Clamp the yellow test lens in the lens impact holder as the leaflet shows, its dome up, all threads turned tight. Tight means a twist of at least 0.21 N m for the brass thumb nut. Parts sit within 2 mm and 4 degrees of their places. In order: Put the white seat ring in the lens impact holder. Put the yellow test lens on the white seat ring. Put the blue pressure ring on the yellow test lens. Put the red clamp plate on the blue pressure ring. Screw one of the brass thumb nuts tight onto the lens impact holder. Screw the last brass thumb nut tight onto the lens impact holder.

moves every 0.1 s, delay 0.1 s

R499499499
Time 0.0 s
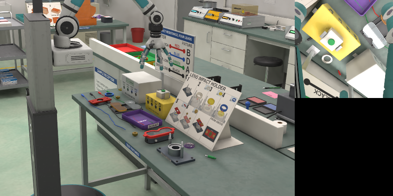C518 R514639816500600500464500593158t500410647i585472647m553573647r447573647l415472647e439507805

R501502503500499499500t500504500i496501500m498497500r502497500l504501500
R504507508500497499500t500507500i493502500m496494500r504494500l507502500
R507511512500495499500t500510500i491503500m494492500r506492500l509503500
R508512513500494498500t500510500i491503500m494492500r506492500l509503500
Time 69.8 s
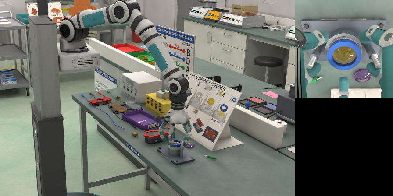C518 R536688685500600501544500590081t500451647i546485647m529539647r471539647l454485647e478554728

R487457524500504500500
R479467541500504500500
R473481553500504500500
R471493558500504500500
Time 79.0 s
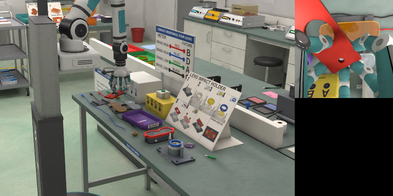C518 R469682822501600500548500588035t500460646i532490646m510516645r490515645l465489646e457518813

R529495443499487500500
R530495443499487500500
R530494442499487500500t500514495m498487494r503488494
R530494442499487500500
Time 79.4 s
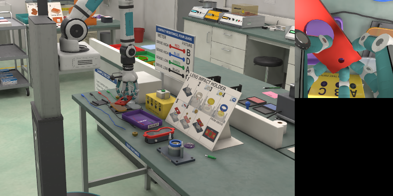C518 R481681798501600499529501596035t500460646i532490646m510516645r490515645l465489646e466518794

R530494442499487500500
R531494442499487500500
R530495441498487500500i482504493r502488494
R529496441498487499500
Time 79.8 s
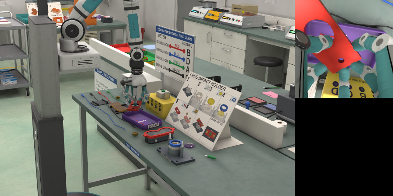C518 R493679773501600499510501599035t500460646i532490646m510516645r490515645l465489646e468518775

R529496441499487499500
R529496441499487500500m499487494r501488495l519505492
R529497441498487500500
R528497441498487500500
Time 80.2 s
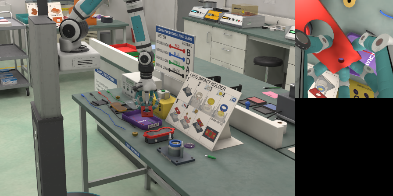C518 R506678748501600499490501600035t500460646i532489646m511515645r489515645l466489646e469521760

R528497442498487500500
R528497442498487500500
R528497442498487500500r500488495
R528497443499488500500
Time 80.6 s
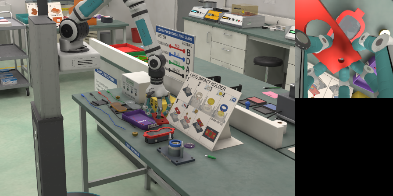C518 R518677722501600498471503596035t500460646i532489646m511515645r489515645l466489646e470527748

R525499447499488499500
R522502453498489499500
R517506462498491500500m500488495r500489496
R513509471499493500500
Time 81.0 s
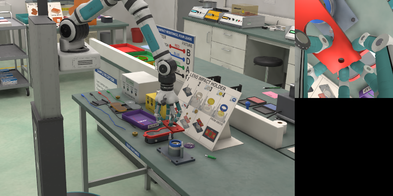C518 R528679702501600497456503590036t500460646i532489646m511515645r489515645l466489646e473536738

R507511482499496499500
R502510491
R500506497
hold
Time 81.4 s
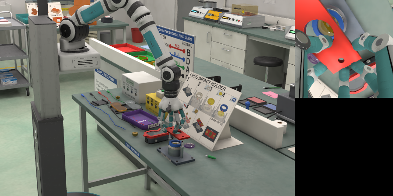C518 R530683696502600497453504588036t500460646i532489646m511515645r489515645l466489646e475542735

hold
hold
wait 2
R498498502
hold
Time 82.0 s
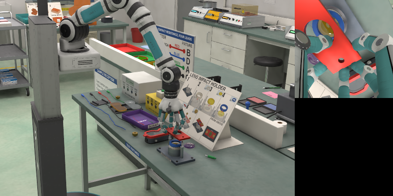C518 R530683696502600497453504588036t500460646i532489646m511515645r489515645l466489646e475542735

hold
hold
R498500500t500515494i481503492m501488495
R497502501500499500500
R497503501
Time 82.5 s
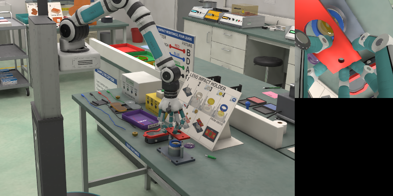C518 R530684696502600497453504588036t500460646i532489646m511515645r489515645l466489646e475542735

R498504501
R498504500
R498504500
R499504501
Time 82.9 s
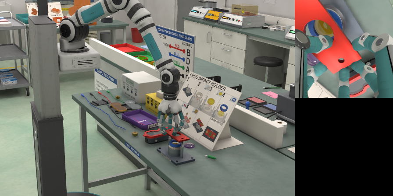C518 R529686696502600497452504588036t500460646i532489646m511515645r489515645l466489646e476543734

R499504501
R499504501
R498504500
R498504500t500514495i481504492m501488496r500490496l520504492
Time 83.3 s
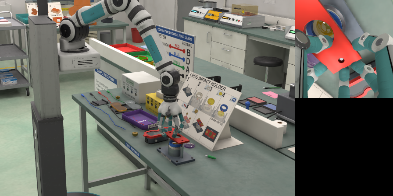C518 R529688697502600497452503588036t500460646i532489646m511515645r489515645l466489646e477545733

R499504501
R499505501
R499505501
R499504500
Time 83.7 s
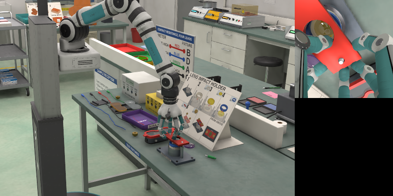C518 R529691697502600497452503588036t500460646i532489646m511516646r489516645l466489646e477547733

R499503500499499499500
R499503500
hold
hold
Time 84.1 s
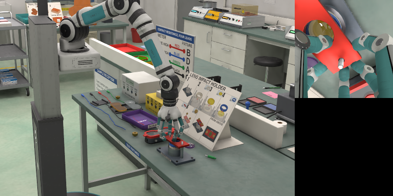C518 R529693696502600496451504587036t500460646i532489646m511516646r489516645l466489646e478548733

Rt500512496i485503494m498492497r501493497l516503494
Rt500504499i494501498m500496499r500497499l506501498
Rt500499500i500499500m501500500r499500500l499500500
Rm501500500r499500500
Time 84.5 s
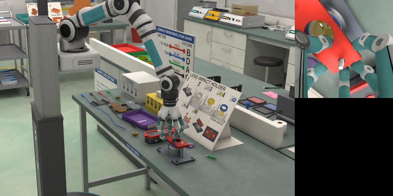C518 R529693696502600496451504587037t500459646i533489646m511516646r490516646l465489646e478548733

R499499501500500500500i501500500m501501500r499501500
Rt500500499m501501500r499501500l499500500
Rt500498500i502500500m502502500r498502500l498499500
Rt500493500i507498500m506507500r494507500l494498500
Rt500491501i508497500m509511501r491511501l493497501
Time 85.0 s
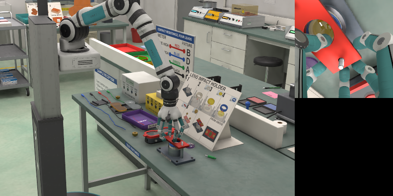C518 R529693696502600497451504587042t500456646i535488647m513518646r488518646l462488646e478548733

Rt500494501i506498500m509512501r490512501
Rt500499500m508512500r491512501l498499500
Rt500502500m507509500r493509500
hold
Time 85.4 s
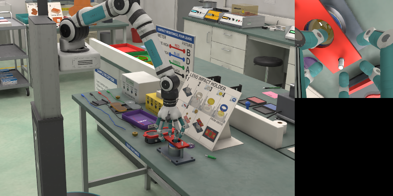C518 R529693697502600497451504587070t500450647i542486647m523532646r477532647l457486647e478548733

Rt500502500
R498497500t500503500
R499489500t500503500
R499479500500501500500t500503500
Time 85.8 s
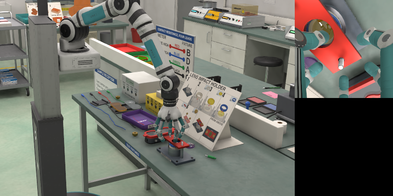C518 R529692696502600497451504587074t500453647i542486647m526536647r474536646l457486646e477547733

R497465506
R493456515500502500500
R486461532501503500500
R479474549501503500500
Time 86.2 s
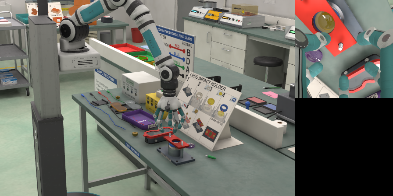C518 R528677701502600496453504588073t500455647i542486647m527536647r474536646l457486646e471533740

R476488558501503501500
R475497560
R475502561501502500500
R475503561501503500500
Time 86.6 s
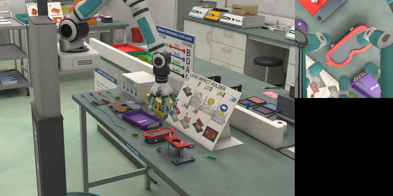C518 R518673726502600497457503590073t500455647i542486647m527536647r474536646l457486646e468523752

R474503560501503501500
R474502560501503501500
R475502560501503500500
R475502561501503500500
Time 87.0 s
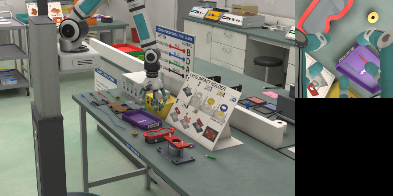C518 R507674752501600497461503592073t500455647i542486647m527536647r474536646l457486646e467518765

R475502560501503500500
R475503560501503500500
R475503560501502500500
R475503560501502500500
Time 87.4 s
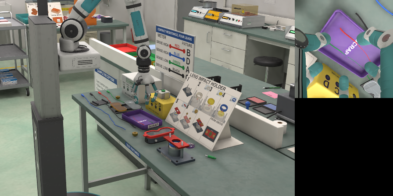C518 R497676779501600497465503594073t500455647i542486647m527536647r474536646l457486646e465516781

R475503560501503500500
R475503560502503501500
R475503560502503501500
R476503560501503500500
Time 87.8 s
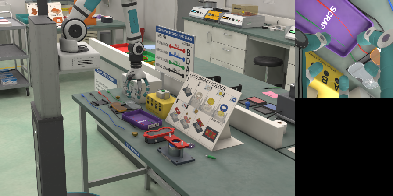C518 R486677805501600498469502595073t500455647i542486647m527536647r474536646l457486646e461516799

R476503561501503500500
R475503560502502501500
R475504560502502501500
R475506560502503500500
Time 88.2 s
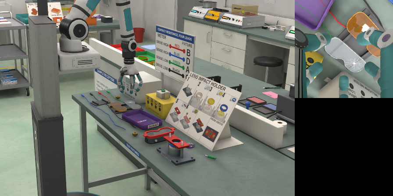C518 R476679831501600498473502596073t500455647i542486647m527536647r474536646l457486646e454518816

R474511558501503500500
R474515557501503501500
R475519552502503501500
R477521546502502501500
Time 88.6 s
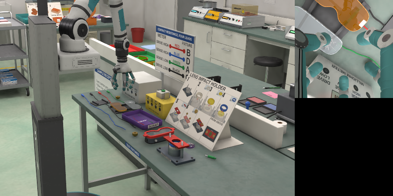C518 R465684856501600498478502597073t500455647i542486647m527536647r474536646l457486646e446526833

R481520537501502501500
R484518529
R488514520501501500500
R492510512
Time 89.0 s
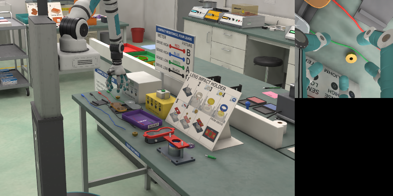C518 R457693871500600499480501598073t500455647i542486647m527536647r474536646l457486646e442534843

R496504506
hold
hold
hold
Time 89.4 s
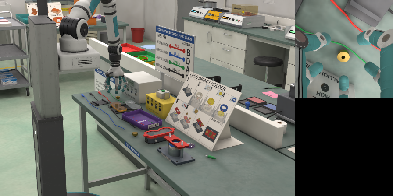C518 R456695874500600499480501598073t500455647i542486647m527536647r474536646l457486646e442535844

hold
hold
R500500498
R500500497
hold
